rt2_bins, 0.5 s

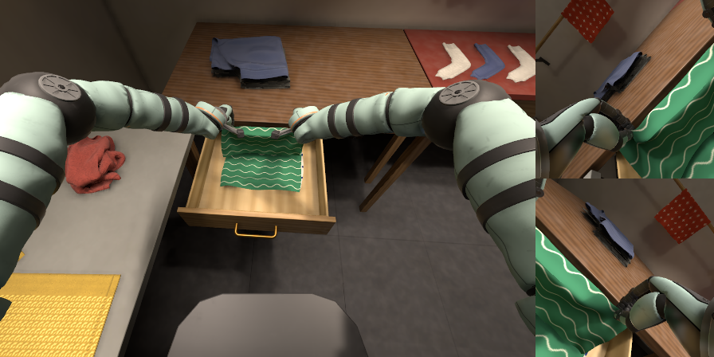R 677 -94 786, 23 -2 -97, 97 -7 23, 0, tips 14 36 102, 17 47 105, 6 45 104. L 692 124 785, 23 -2 -97, -97 8 -23, 0, tips 12 -40 101, 19 -47 105, 4 -46 104. Base. Head 0 49. Camera 155 0 1320, 53 0 -85, 0 -100 0

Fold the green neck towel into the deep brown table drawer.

0 105 130 112 128 128 128 255 128 128 128 128 128 128 128 128 128 104 130 112 128 129 128 255 128 128 128 128 128 128 128 128 128 128 128 128 128 128
